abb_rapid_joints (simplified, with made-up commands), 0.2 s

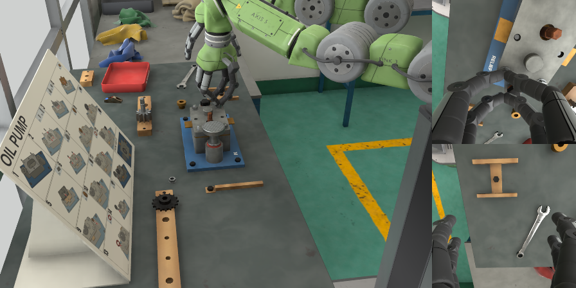R joints 33 -13 90 35 122 145 89, 444 -433 111, 0 0 -100, 100 1 0, 126, tips 18 -74 147, 18 74 146, -18 74 147, -18 -75 147. L joints -43 14 61 32 48 -128 -71, 466 -179 88, 3 -9 -100, 94 33 0, 0, tips 18 7 144, 18 -8 145, -18 -4 145, -18 5 145. Torso joints 827. Base. Camera 584 834 606, -10 -84 -54, -99 12 -2
T_ROB_R: MoveAbsJ [32.7,-13.0,89.6,34.8,122.0,145.2,88.8], v10, fine, tool0;
T_ROB_R: g_MoveTo 126.1;
T_ROB_R: Set_thumb [18.4,-74.1,146.8];
T_ROB_R: Set_index [18.4,73.9,146.5];
T_ROB_R: Set_middle [-18.4,73.6,146.6];
T_ROB_R: Set_ring [-18.4,-74.5,146.8];
T_ROB_L: MoveAbsJ [-43.0,14.1,61.5,31.7,48.3,-127.8,-71.5], v10, fine, tool0;
T_ROB_L: g_MoveTo 0.0;
T_ROB_L: Set_thumb [18.3,6.5,143.8];
T_ROB_L: Set_index [18.4,-7.7,144.6];
T_ROB_L: Set_middle [-18.4,-4.4,145.1];
T_ROB_L: Set_ring [-18.4,4.9,145.0];
Set_torso [827.3];
Set_base [0.0,0.0,0.0];

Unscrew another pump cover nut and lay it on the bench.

T_ROB_R: MoveAbsJ [32.7,-12.9,89.6,34.7,122.0,145.2,88.9], v10, fine, tool0;
T_ROB_R: Set_thumb [18.4,-74.3,146.0];
T_ROB_R: Set_index [18.4,73.5,146.7];
T_ROB_R: Set_middle [-18.4,74.5,146.9];
T_ROB_R: Set_ring [-18.4,-74.4,146.9];
T_ROB_L: MoveAbsJ [-43.2,13.5,63.2,29.5,45.2,-125.3,-56.6], v50, fine, tool0;
T_ROB_L: Set_thumb [18.4,-13.7,131.2];
T_ROB_L: Set_index [18.4,26.3,121.5];
T_ROB_L: Set_middle [-18.4,30.5,119.1];
T_ROB_L: Set_ring [-18.4,-29.1,120.0];
Set_base [0.1,0.1,0.0];
